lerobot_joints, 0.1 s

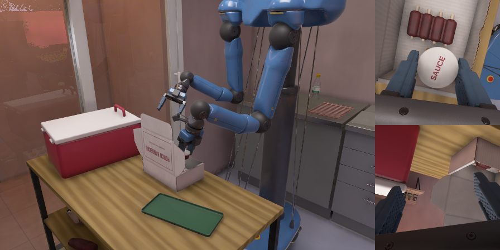R joints 5 -13 134 29 -80 -58, 466 -147 195, 64 41 -65, -72 62 -32, 94. L joints 7 9 108 21 -107 115, 511 191 121, 19 -32 -93, -91 -41 -5, 50. Torso joints 685. Base. Camera 890 1212 674, -34 -87 -36, -93 37 -2
{"right_j1.pos": 5.5, "right_j2.pos": -13.3, "right_j3.pos": 134.1, "right_j4.pos": 28.7, "right_j5.pos": -79.5, "right_j6.pos": -57.5, "right_grip.pos": 100, "left_j1.pos": 6.8, "left_j2.pos": 8.8, "left_j3.pos": 108.2, "left_j4.pos": 20.6, "left_j5.pos": -106.9, "left_j6.pos": 114.6, "left_grip.pos": 53, "t1.pos": 685.5, "forward.pos": 0.0, "left.pos": 0.0, "turn_left.pos": 0.0}

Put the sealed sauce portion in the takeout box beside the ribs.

{"right_j1.pos": 0.1, "right_j2.pos": -13.1, "right_j3.pos": 133.1, "right_j4.pos": 26.9, "right_j5.pos": -69.5, "right_j6.pos": -42.7, "right_grip.pos": 100, "left_j1.pos": -0.2, "left_j2.pos": 12.5, "left_j3.pos": 103.6, "left_j4.pos": 19.8, "left_j5.pos": -105.2, "left_j6.pos": 119.5, "left_grip.pos": 52, "t1.pos": 685.5, "forward.pos": 0.0, "left.pos": -0.1, "turn_left.pos": 0.0}
